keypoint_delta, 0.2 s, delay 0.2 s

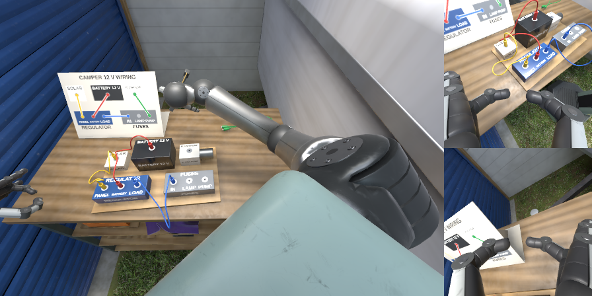R -189 455 628, -25 57 78, 89 46 -5, 24, tips 0 -21 129, 23 101 131, 0 20 130, -23 102 129. L -534 502 213, 43 69 58, 79 2 -61, 24, tips 0 22 129, 23 -99 133, 0 -20 131, -23 -103 129. Base. Head -41 52. Camera 682, 0 79 61, 100 0 0

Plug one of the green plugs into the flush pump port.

R518503529501524485501535464t500500500i500503497m500501500r500500500 L500500500503500497496500503t500500500i500496496m500500500r500500500 B500500500
